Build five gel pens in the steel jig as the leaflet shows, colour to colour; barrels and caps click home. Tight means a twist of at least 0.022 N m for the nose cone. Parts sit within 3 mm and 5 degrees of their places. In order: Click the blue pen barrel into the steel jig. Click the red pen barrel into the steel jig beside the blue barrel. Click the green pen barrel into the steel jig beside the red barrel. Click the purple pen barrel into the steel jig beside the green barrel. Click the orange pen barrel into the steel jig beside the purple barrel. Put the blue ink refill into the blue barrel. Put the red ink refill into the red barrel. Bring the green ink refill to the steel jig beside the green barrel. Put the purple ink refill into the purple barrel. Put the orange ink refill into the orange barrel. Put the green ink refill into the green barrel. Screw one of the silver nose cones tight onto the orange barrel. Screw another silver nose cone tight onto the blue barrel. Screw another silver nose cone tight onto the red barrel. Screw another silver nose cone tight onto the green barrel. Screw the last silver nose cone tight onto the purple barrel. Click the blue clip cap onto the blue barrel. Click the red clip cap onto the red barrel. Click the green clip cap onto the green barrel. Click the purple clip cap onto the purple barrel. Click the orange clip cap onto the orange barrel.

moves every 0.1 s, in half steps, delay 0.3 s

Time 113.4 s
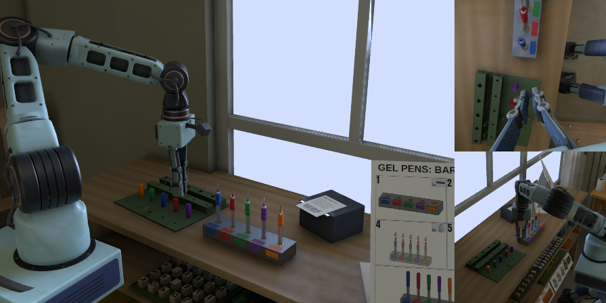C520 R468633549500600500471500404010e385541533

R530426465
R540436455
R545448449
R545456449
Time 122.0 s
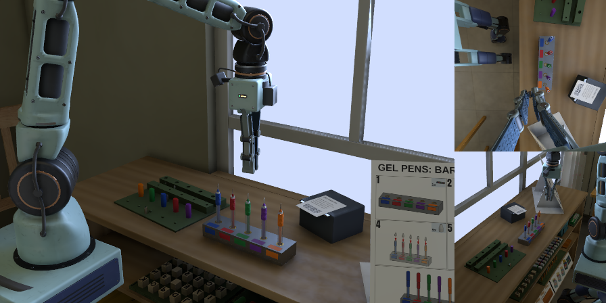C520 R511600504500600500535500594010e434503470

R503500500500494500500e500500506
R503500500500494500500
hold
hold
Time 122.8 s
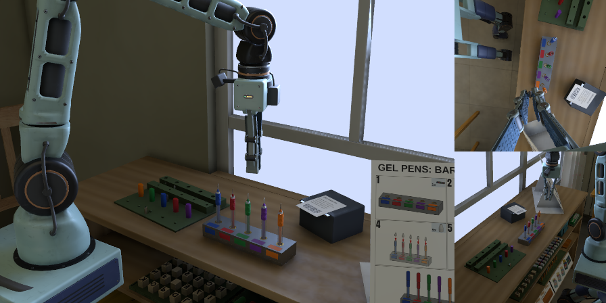C520 R513600505500600500526500597010e435504473

R533518515500470500500
R533520515500466500500
R530520512500466500500
R527520512501466499500
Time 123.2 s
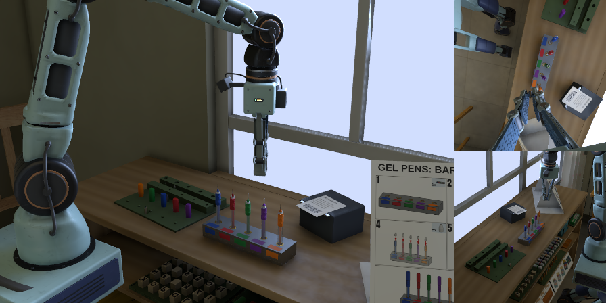C520 R517602507500600500513500599010e439505474

R526522511501466499500
R524526509500466497500
R521532507499464499500e538514486
R514540505500466500500e550518456
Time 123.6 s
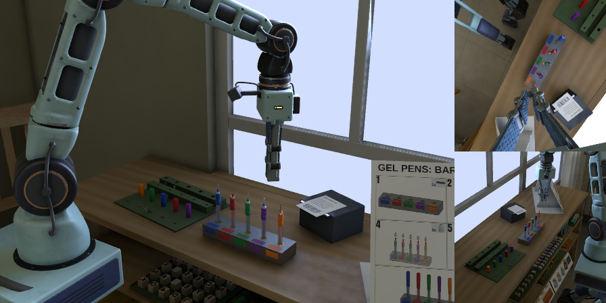C520 R524607510499600500487500599010e447507477

R511544503500470500500e554520443
R506538503501482499500e536514462
R502528504
R497516503
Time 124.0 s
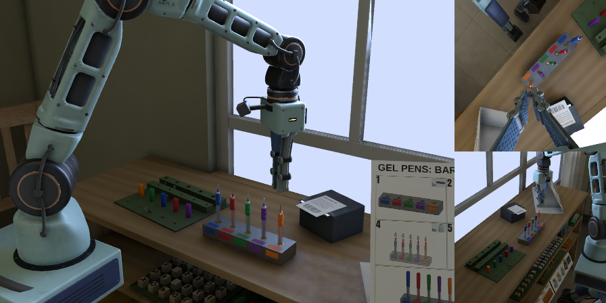C520 R528615511500600499462501592010e455511473

R499504501500500500500
hold
hold
R500508500
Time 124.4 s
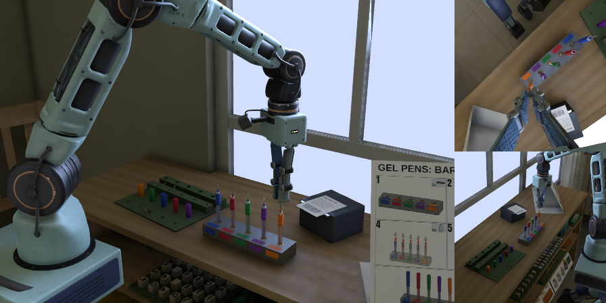C520 R528620511500600500457500590010e460513469

R500516500
R500526500
R500528500
R500526500
R500520500
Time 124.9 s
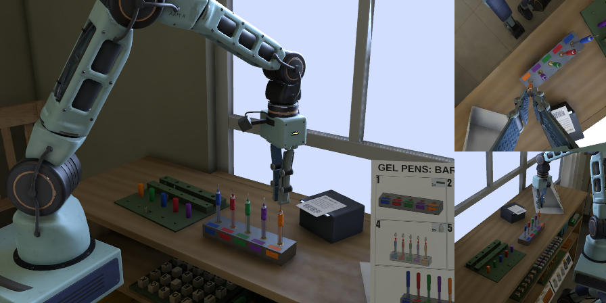C520 R528622511500600500457500590010e461513469

hold
hold
R500502500500524500500
R500502500500552500500
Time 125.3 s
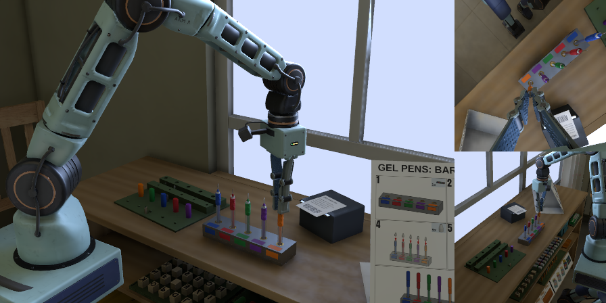C520 R528627511500600500457500590010e464514469

R500502500500582500500
R500502500500604500500
R500502500500616500500
R500502500500616500500
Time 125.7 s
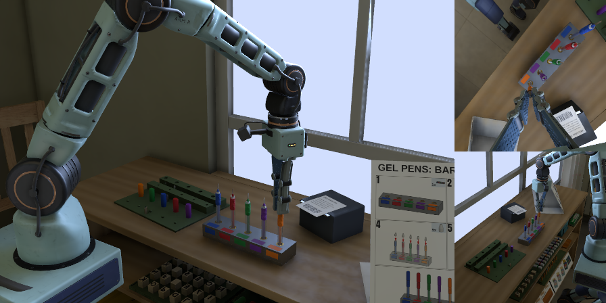C520 R528627511500600500474500597010e463514470

R501502501500618500500
R501502501500618500500
R501502501499618499500
R500502500499618499500
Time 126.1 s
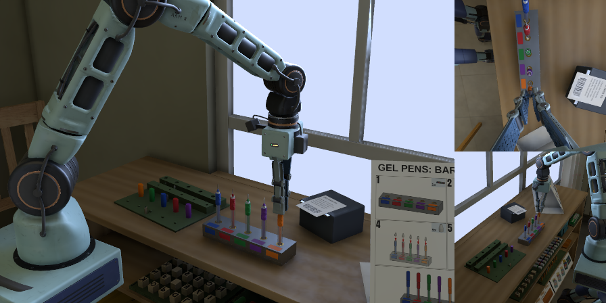C520 R528627511500600500552500585010e461513475

R500502500500618500500
R500502500500614500500
R500502500500586500500
R500502500500558500500
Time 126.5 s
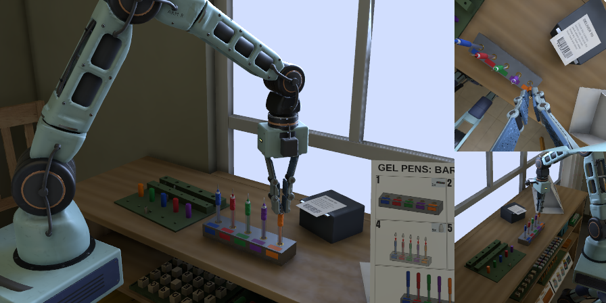C520 R528627512500600500599500515010e459513479

R501500499500542500500
R501500499500540500500
R500500500500540500500
R500500500500544500500
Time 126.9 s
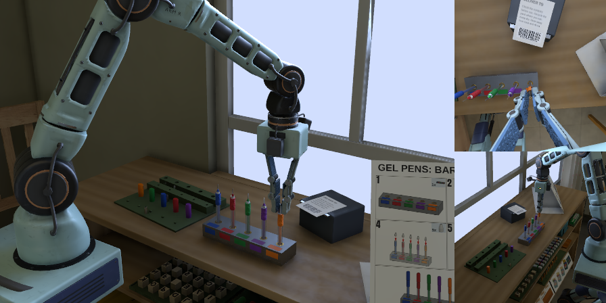C520 R528627512500600500588500452010e458513482

R500500500500570500500
R500500500500600500500
R500500500500612500500
R500500500500616500500
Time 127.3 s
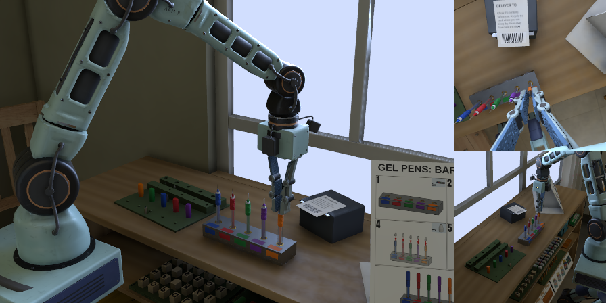C520 R528627511500600500569500428010e457513484

R500500500500616500500
R500500500500618500500
R500500500500618500500
R500500500500616500500
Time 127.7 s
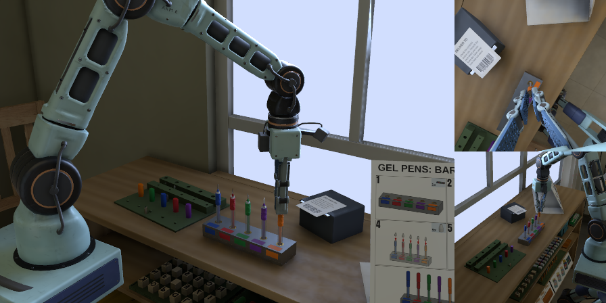C520 R528627511500600500497500400010e456513488

R500500500500614500500
R500500500500616500500
R500500500500618500500
R500500500500616500500
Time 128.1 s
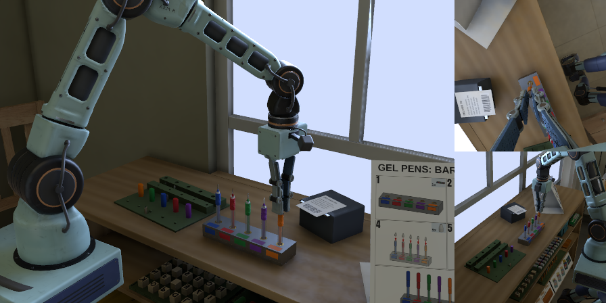C520 R528627511500600500421500439010e454514493

R500500500500616500500
R500500500500616500500
R500500500500616500500e492508523
R500500500500612500500
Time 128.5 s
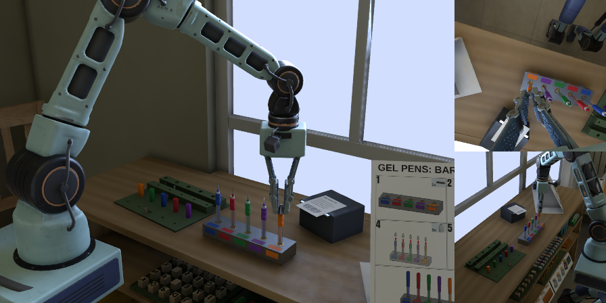C520 R528627511500600500402500521010e452515498

R501500501500592500500
R501500501499566499500
R500498500499534499500e493506519
R500498500501510499500
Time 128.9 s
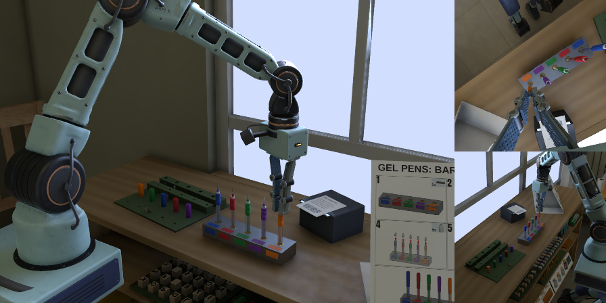C520 R528627511500600500453500588010e451517504

R500498500501502499500
hold
hold
R500498500500500500510
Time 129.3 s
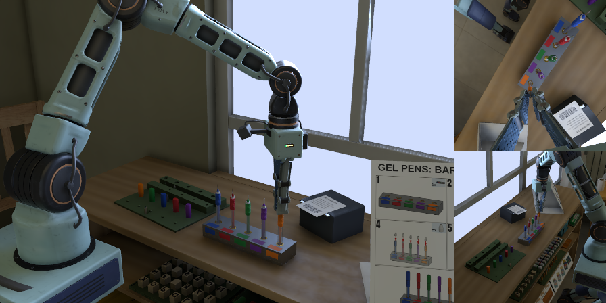C520 R528627511500600500482500598010e450518508

R500498500500500500509
hold
hold
R500502500500496500500
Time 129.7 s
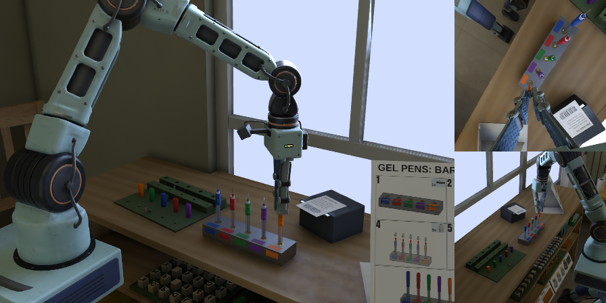C520 R528627512500600500482500598013e449518508

R500502500500476500500
R500500500500450500500
R501500499500418500500
R501500499500396500500
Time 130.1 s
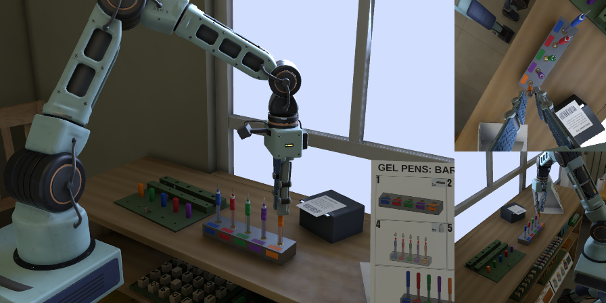C520 R528627512500600500481500598019e449518507

R501498499500386500500
R500498500500382500500
R500500500500382500500
R500500500500384500500
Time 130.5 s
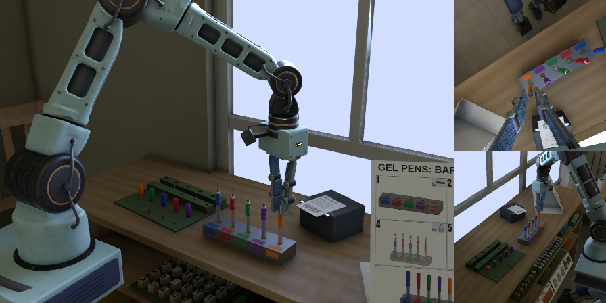C520 R528627511500600500432500573019e451517503

R500500500500386500500
R500500500500384500500
R500500500500382500500
R500500500500382500500
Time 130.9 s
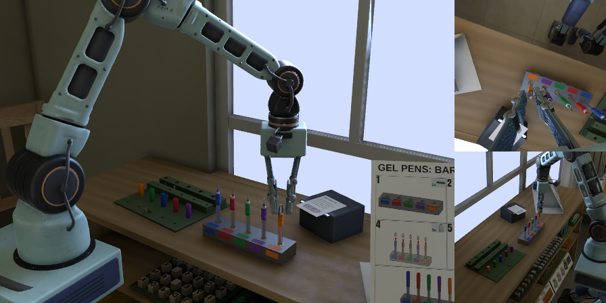C520 R528627511500600500400500495019e453515497

R500500500500384500500
R501500501500384500500
R501500501500384500500
R500500500499386501500
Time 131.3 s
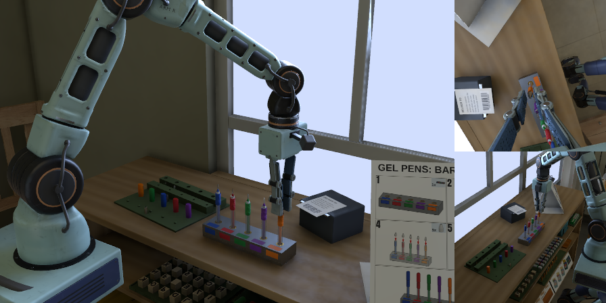C520 R528627511500600500440500420019e454514491

R500500500499384501500
R500500500500382500500
R499500499500384500500
R499500499500384500500
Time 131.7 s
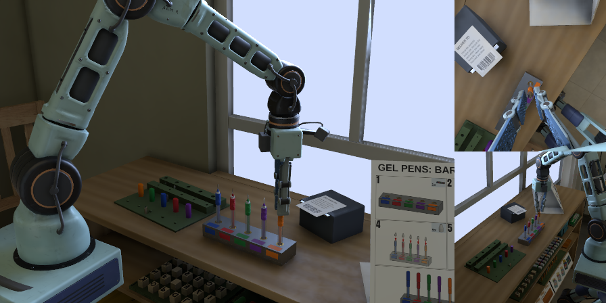C520 R529627511500600500522500402019e456513487

R500500500500384500500
R500500500500382500500
R500500500500384500500
R500500500500384500500
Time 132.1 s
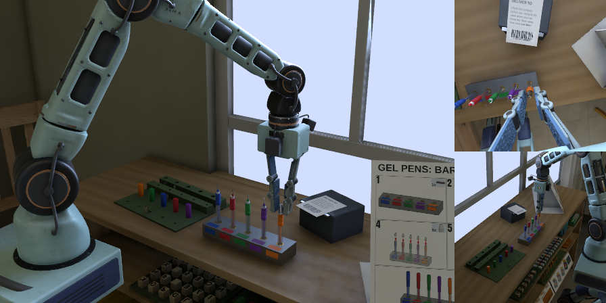C520 R528627511500600500589500455019e458513483

R500500500500384500500
R500500500500384500500
R500500500500384500500
R500500500500384500500
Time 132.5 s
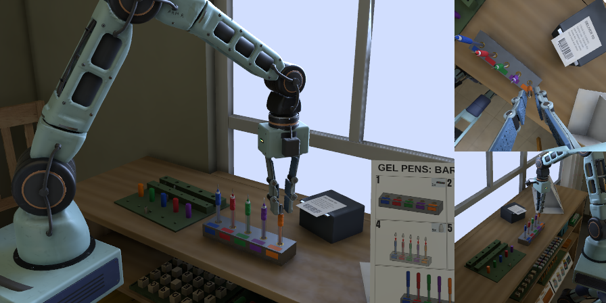C520 R528627511500600500592500540019e460513478

R500500500500384500500
R500500500500390500500
R500500500500408500500
R500500500500432500500e509506479
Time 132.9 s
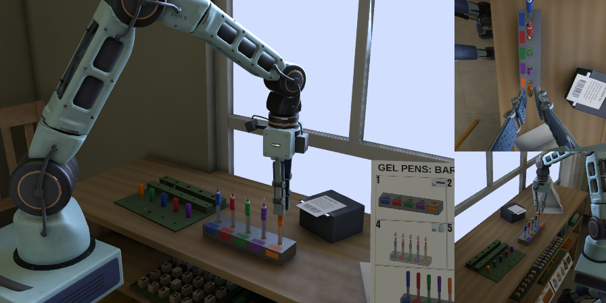C520 R528627511500600500528500596019e462513474

R500500500500464500500
R500500500500488500500
hold
hold
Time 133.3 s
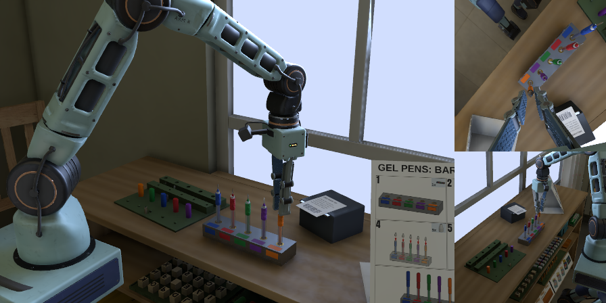C520 R528627511500600500461500592019e463514470

hold
R500500500500500500481
hold
hold
hold
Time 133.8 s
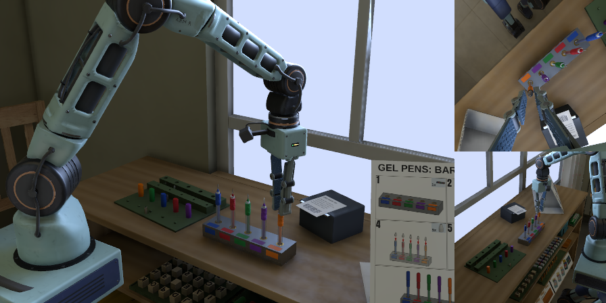C520 R528627511500600500456500590019e464515469

hold
hold
R499500501500506500500
R499500501500526500500
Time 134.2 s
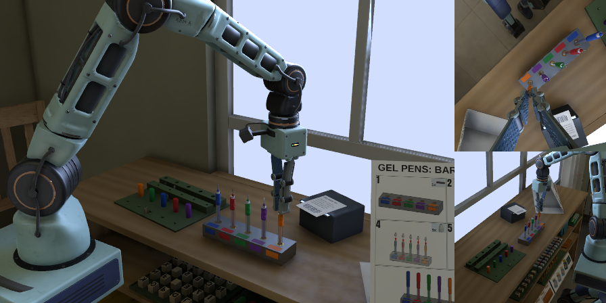C520 R528627511500600500456500590010e464515469

R500500500500550500500
R500500500500580500500
R500500500500604500500
R500500500500614500500
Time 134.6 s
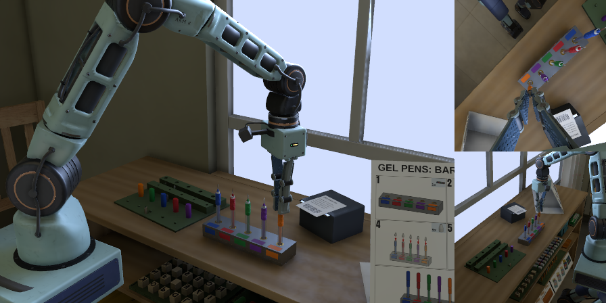C520 R528627512500600500464500593009e463514470

R500500500500610500500
R500500500500584500500
R501500501501556499500
R501500501501542499500
